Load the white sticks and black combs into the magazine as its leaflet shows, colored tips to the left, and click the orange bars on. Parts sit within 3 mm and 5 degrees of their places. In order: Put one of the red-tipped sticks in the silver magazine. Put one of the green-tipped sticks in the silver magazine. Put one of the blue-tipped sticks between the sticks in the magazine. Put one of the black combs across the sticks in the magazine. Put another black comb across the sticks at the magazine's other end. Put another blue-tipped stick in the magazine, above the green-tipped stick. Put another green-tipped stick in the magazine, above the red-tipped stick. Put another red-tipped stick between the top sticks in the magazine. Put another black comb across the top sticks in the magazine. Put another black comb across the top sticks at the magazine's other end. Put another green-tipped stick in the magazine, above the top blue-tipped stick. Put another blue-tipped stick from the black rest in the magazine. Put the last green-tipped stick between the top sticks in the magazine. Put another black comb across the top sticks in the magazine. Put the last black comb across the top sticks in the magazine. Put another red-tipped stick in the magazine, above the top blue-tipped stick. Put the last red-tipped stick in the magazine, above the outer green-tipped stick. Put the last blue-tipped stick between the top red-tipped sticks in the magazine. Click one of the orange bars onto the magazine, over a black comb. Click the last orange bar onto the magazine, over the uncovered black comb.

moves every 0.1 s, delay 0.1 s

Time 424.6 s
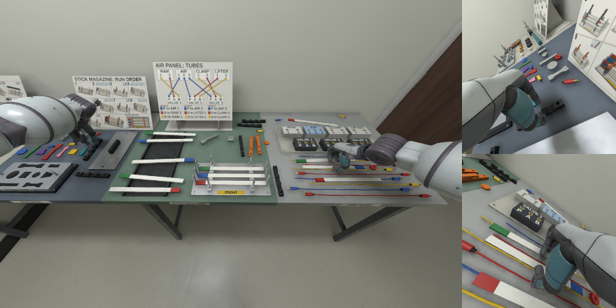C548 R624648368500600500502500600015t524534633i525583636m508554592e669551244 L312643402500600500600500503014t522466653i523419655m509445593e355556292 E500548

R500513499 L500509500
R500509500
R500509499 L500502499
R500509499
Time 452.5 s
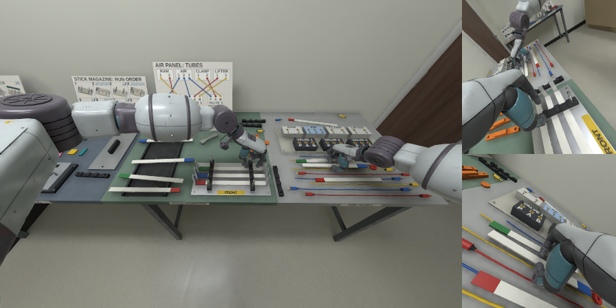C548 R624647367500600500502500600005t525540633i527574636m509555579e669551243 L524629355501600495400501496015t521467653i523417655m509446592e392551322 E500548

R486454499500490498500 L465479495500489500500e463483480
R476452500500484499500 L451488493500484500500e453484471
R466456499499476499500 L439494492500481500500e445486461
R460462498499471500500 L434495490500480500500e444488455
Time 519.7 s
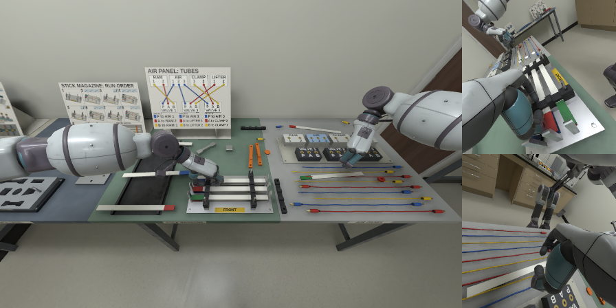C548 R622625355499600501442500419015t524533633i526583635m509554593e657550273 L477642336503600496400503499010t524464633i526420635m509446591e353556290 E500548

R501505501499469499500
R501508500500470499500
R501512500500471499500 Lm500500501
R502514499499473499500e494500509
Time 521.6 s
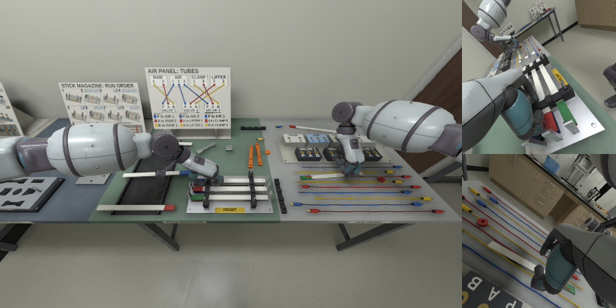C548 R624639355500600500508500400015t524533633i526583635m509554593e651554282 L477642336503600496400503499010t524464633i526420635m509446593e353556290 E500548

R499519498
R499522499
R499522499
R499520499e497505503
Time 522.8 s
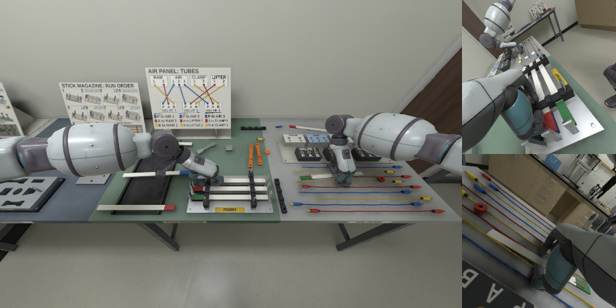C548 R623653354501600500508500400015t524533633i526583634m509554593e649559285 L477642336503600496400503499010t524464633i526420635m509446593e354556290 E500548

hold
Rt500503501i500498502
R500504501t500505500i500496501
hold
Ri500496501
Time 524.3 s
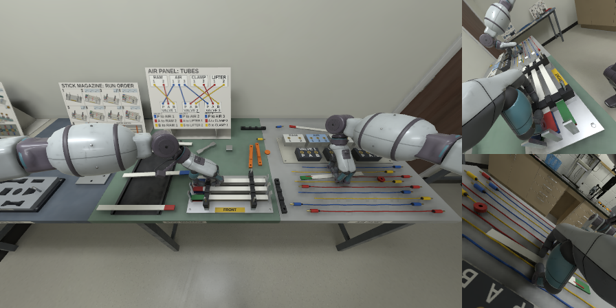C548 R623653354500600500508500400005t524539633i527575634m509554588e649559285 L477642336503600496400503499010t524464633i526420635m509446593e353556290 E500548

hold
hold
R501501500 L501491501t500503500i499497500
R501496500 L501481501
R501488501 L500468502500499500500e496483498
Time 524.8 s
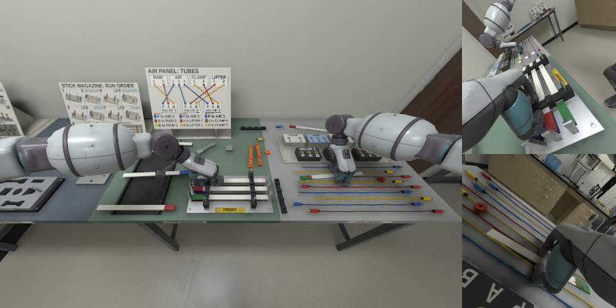C548 R623652354500600500508500400005t524539633i527575634m509554586e649559284 L477641336503600496400503499011t524464633i526419635m509446593e353555290 E500548

R500477500t501503499i501496499m500500499 L498463502500497500500i500499500e496480497
R499466500t501504499 L495464508500492500500
R496459500t501505498i501495498m500500498 L492474514500485501500
R489455501t501506498i501495498m500500497 L489485523500477501500
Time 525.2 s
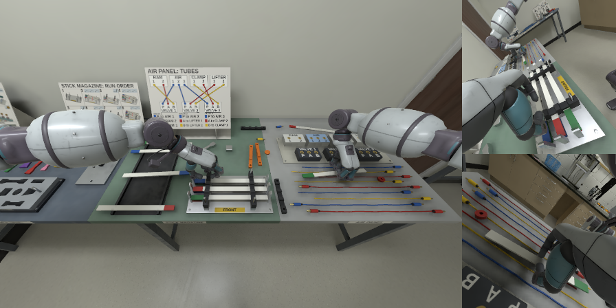C548 R623645354500600500508500400005t524539633i527574635m509554586e651556283 L476628337503600497400503494015t524467633i526417635m509446593e351549288 E500548

R480453503500501500500t501507497i501494497e501484502 L487493528500472501500
R469456504m500501497e496479510 L485497531500469500500
R459459505499502500500e491475517 L484497532501467500500
R448469506499503500500t501508497i501493497m500501497e484474525 L484497532501467501500
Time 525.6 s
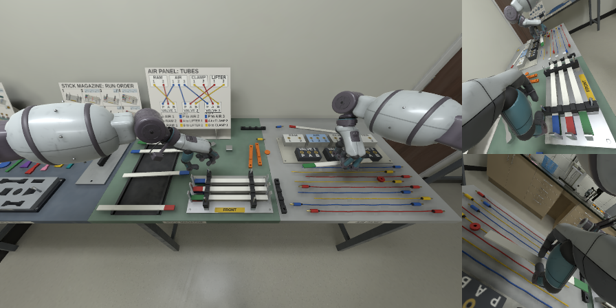C548 R616626355500600501507501400005t524539634i527574635m509555582e652549283 L471623348503600497409502459015t524467633i526417635m509446593e348545285 E500548

R442479507499503501500e480482528 L484496533501467502500
R438490507499503501500e477493529 L485495534501467502500
R436499507499503501500e475502529 L485496533501466501500
R434502507499504501500e472504530 L485495533501467501500
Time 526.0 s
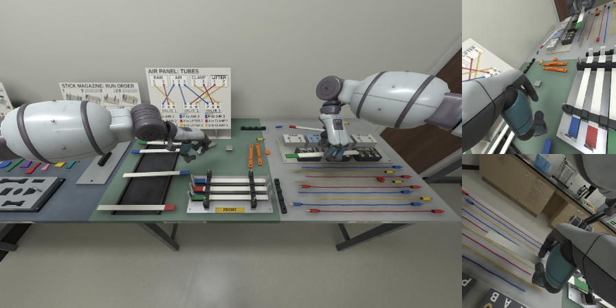C548 R594617357500600501503501400005t524540634i527574635m509556579e645542293 L465621361502600499436500423015t524467633i526417635m509446593e349545285 E500548

R434501507500504501500e470504531 L485495532501467502500
R435502507500503501500e468505530 L485496532500468502500
R439503506500503501500e468506528 L486497530500469502500
R450502506500503501500e473504522 L488496525500475502500
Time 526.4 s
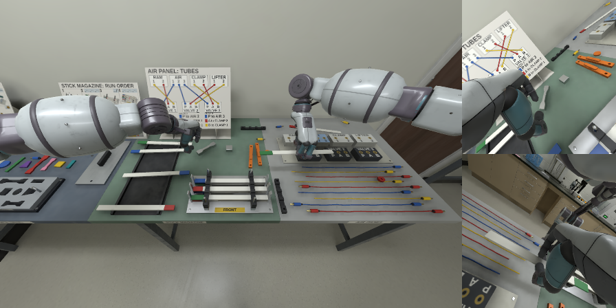C548 R568617360500600500498500400005t524540634i527574635m509556579e633543305 L459619374502600499477500403015t524467633i526417635m509446593e352547290 E500548

R463503504 L492499517500482502500
R480502502 L496499509501490502500
hold
L500500500
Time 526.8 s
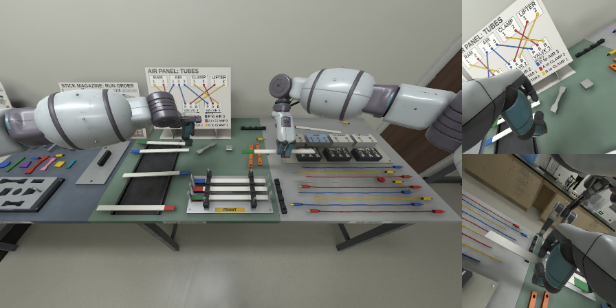C548 R552618362500600500496500400005t524540634i527574635m509556579e624545312 L455618381501600500504500400015t524467633i526417635m509446593e357548295 E500548

hold
L500501500500500500500
hold
hold
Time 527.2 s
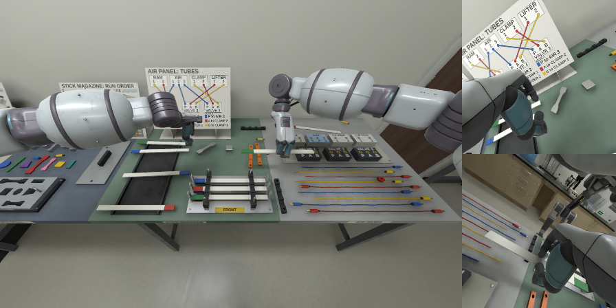C548 R552618362500600500496500400005t524540634i527574635m509556579e624545312 L455618382500600500504500400015t524467633i526417635m509446593e357548295 E500548

B499503500
B497508500
B494514500
B492520500
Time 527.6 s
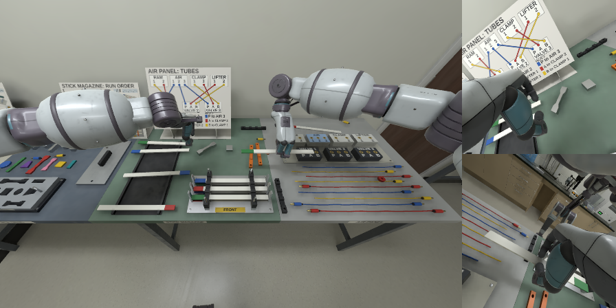C548 R552618362499600500496500400005t524540634i527574635m509556579e623545312 L455618382500600500504500400015t524467633i526417635m509446593e356548295 E500548

R497499499 B489526500
B488530500
B486533500
B485536500
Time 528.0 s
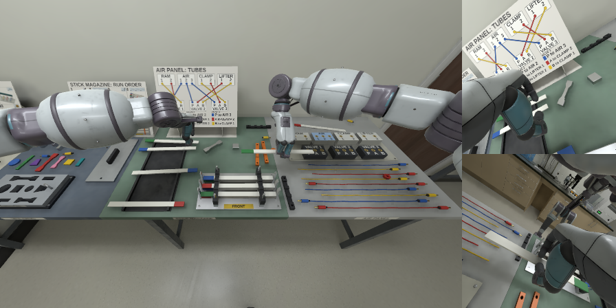C548 R552618362499600500496500400005t524540634i527574635m509556579e622545312 L455618382500600500504500400015t524467633i526417635m509446593e355548295 E500548

B484538500
B484539500
B484539501
B485539501
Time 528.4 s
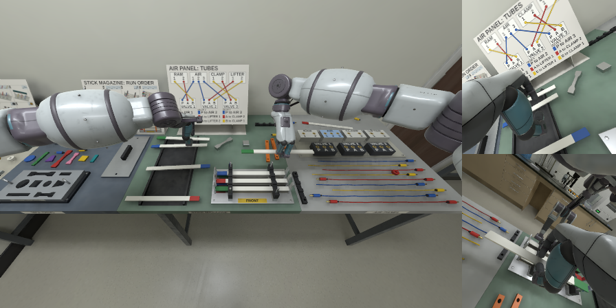C548 R552618362500600500496500400005t524540634i527574635m509556579e624545312 L455618382500600500504500400015t524467633i526417635m509446593e357548295 E500548

B486536500
B487533500
B488529500
B490525500
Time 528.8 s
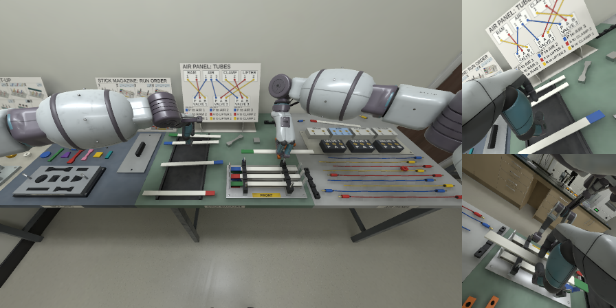C548 R552618362500600500496500400005t524540634i527574635m509556579e625545312 L456618382501600500504500400015t524467633i526417635m509446593e357548295 E500548

B492519500
B494513500
B497507500
hold
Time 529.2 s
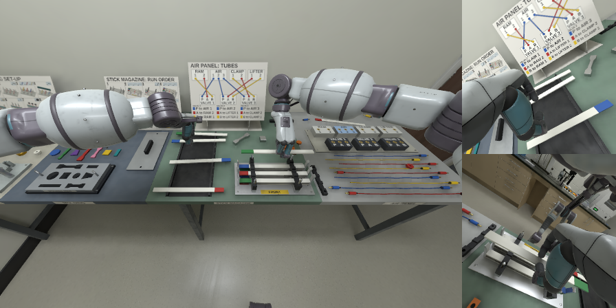C548 R552618362500600500496500400005t524540634i527574635m509556579e625545312 L456618382501600500504500400015t524467633i526417635m509446593e357548296 E500548

hold
L501500501
hold
hold
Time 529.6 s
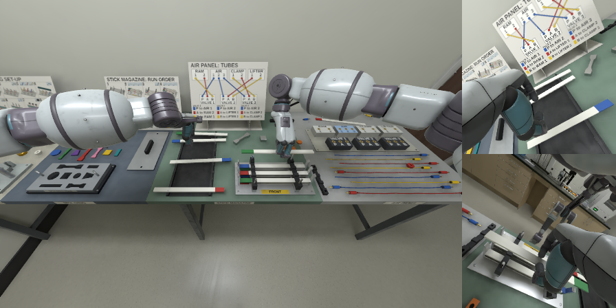C548 R552618362500600500496500400005t524540634i527574635m509556579e624545312 L455618382500600500504500400015t524467633i526417635m509446593e356548295 E500548

hold
hold
hold
R500503500 L501503510
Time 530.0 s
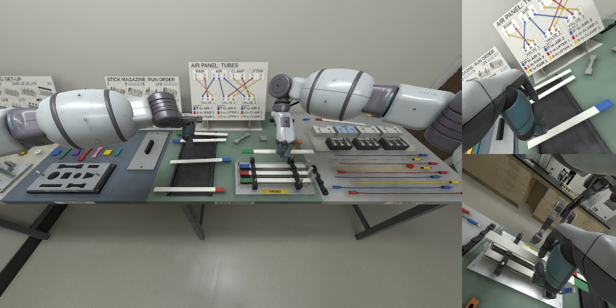C548 R552618362500600500496500400005t524540634i527574635m509556579e624545312 L455618382500600500504500400015t524467633i526417635m509446593e357548295 E500548

R498506499 L502506522
R498508499 L504510537
R498507500500501500500 L505513546e523505523
R499504501 L505518551e526506525
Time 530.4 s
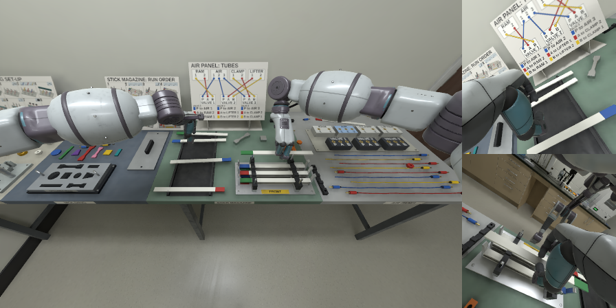C548 R551620361500600500496500400005t524540634i527574635m509556579e624546313 L457621392500600500504500400015t524467633i526417635m509446593e363550302 E500548

L505522549e526508523
R500500500 L504527540
L502528529501500500500
L501526516
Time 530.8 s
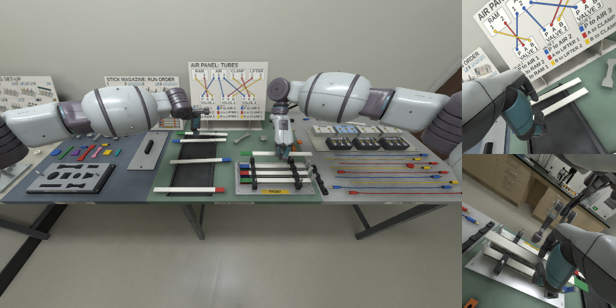C548 R551621361500600500495500400005t524540634i527574635m509556579e624546312 L458628408500600499504499400015t524467633i526417635m509446593e371552308 E500548

L501519508
L500510503
L500504500
hold
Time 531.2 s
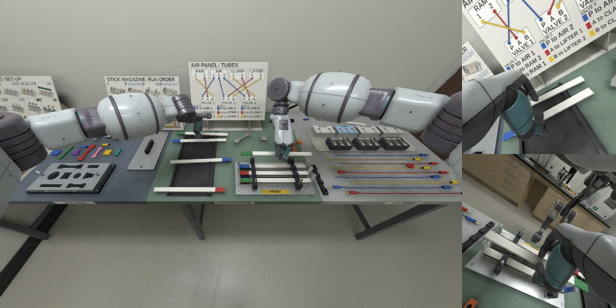C548 R551621361500600500495500400005t524540634i527574635m509556579e624547312 L459636413500600499504499400015t524467633i526417635m509446593e374557310 E500548

hold
hold
hold
hold
R500503500 L501506499
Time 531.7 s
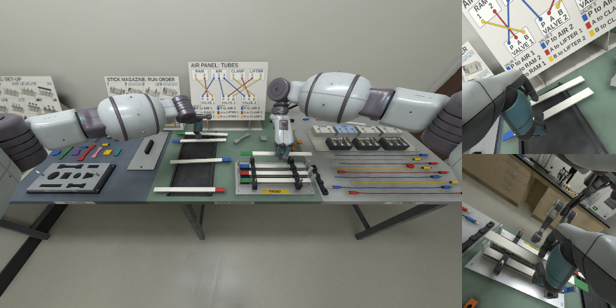C548 R551621361500600500495500400005t524540634i527574635m509556579e624547312 L459636413500600500504500400015t524467633i526417635m509446593e374557310 E500548

R500506499 L501513499500501500500
R500510499500499500500 L502521499e503507501
R500512499 L501523500e504507501
R500515499 L501523499
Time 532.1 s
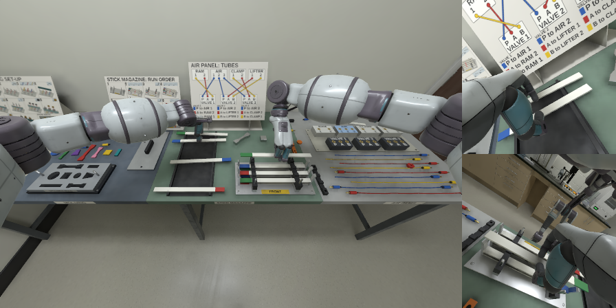C548 R551624361500600500496500400005t524540634i527574635m509556579e624548312 L459642413500600500503500400015t524467633i526417635m509446593e375559310 E500548

R500517498 L500520499
R500518498500499500500 L500514500
R500519499 L500509500
R500519500e497506502
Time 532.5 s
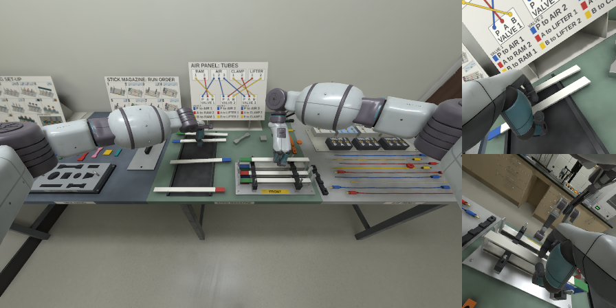C548 R551631361500600500497500400005t524540634i527574635m509556579e623551313 L459649413500600500503500400015t524467633i526417635m509446593e376563311 E500548

R500518500e497505502
R500513501
R500509500
R500505500
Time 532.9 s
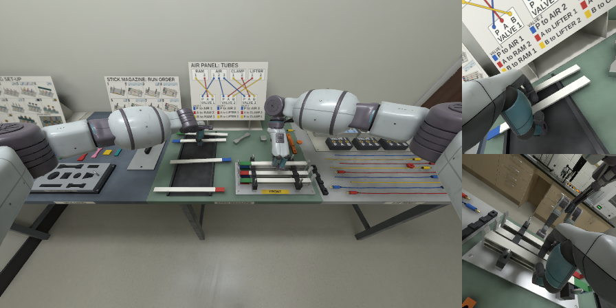C548 R551637361500600500497500400005t524540634i527574635m509556579e622553313 L459649412500600500503500400015t524467633i526417635m509446593e376563311 E500548

hold
hold
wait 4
Lt500497500i500503500
Lt500495500i500505500
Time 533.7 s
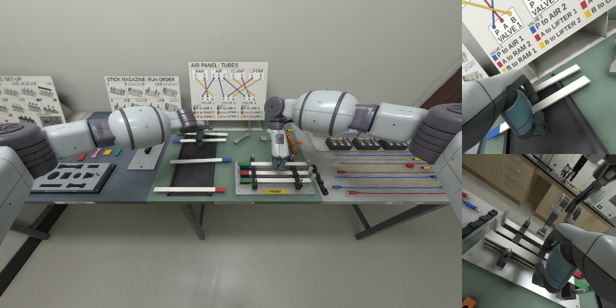C548 R551638361500600500497500400005t524540634i527574635m509556579e622554313 L459649412500600500503500400015t524467633i526417635m509446593e376563311 E500548

hold
Li501505500
Li501505500
Lt500499500i501505500
